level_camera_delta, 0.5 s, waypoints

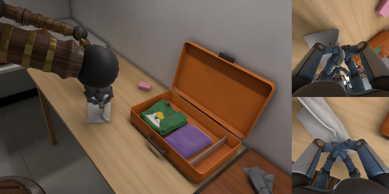R -168 765 915, 8 95 29, 28 25 -93, 3, tips 0 -13 175, 12 -2 175, -6 9 174, -9 -3 172. L -185 741 1096, 45 87 -23, 63 -12 77, 6, tips 0 13 175, 12 -2 173, 2 -12 174, -10 3 173. Base. Camera 850, 5 61 79, 100 -8 0

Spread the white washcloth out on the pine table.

R486521498495501495497t500514490i478503484m506478484r517504488 L468526498498494487494t500487491i479502487m498522485r519496487 B500500500
